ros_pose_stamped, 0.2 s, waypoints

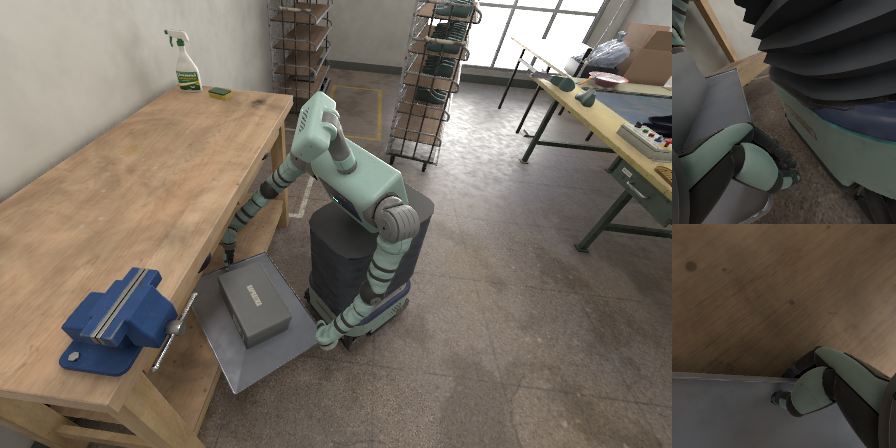R 518 -412 272, 53 61 -60, -38 -46 -80, 0, tips 11 35 103, 17 46 103, 3 48 104. L 285 98 181, -38 3 -92, 0 100 4, 4, tips 13 -30 105, 17 -45 105, 4 -48 106. Camera 770 635 1490, -50 -55 -67, -78 62 7
right_pose: {position: {x: 0.5180, y: -0.4119, z: 0.2717}, orientation: {x: -0.839, y: 0.305, z: -0.160, w: 0.421}}
right_gripper: {position: 0.0000}
right_thumb: {thumb_x: 0.0109, thumb_y: 0.0347, thumb_z: 0.1032}
right_index: {index_x: 0.0170, index_y: 0.0461, index_z: 0.1035}
right_middle: {middle_x: 0.0032, middle_y: 0.0480, middle_z: 0.1040}
left_pose: {position: {x: 0.2847, y: 0.0984, z: 0.1811}, orientation: {x: 0.001, y: -0.981, z: -0.018, w: 0.195}}
left_gripper: {position: 0.0040}
left_thumb: {thumb_x: 0.0132, thumb_y: -0.0299, thumb_z: 0.1046}
left_index: {index_x: 0.0174, index_y: -0.0451, index_z: 0.1054}
left_middle: {middle_x: 0.0039, middle_y: -0.0478, middle_z: 0.1056}

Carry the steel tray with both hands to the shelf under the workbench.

right_pose: {position: {x: 0.5163, y: -0.4130, z: 0.2675}, orientation: {x: -0.842, y: 0.310, z: -0.158, w: 0.413}}
right_thumb: {thumb_x: 0.0269, thumb_y: 0.0686, thumb_z: 0.0804}
right_index: {index_x: 0.0169, index_y: 0.0268, index_z: 0.0932}
right_middle: {middle_x: 0.0042, middle_y: 0.0349, middle_z: 0.0958}
left_pose: {position: {x: 0.2874, y: 0.0998, z: 0.1804}, orientation: {x: 0.010, y: -0.980, z: -0.016, w: 0.196}}
left_gripper: {position: 0.0000}
left_thumb: {thumb_x: 0.0122, thumb_y: -0.0349, thumb_z: 0.1045}
left_index: {index_x: 0.0174, index_y: -0.0415, index_z: 0.1054}
left_middle: {middle_x: 0.0039, middle_y: -0.0418, middle_z: 0.1056}
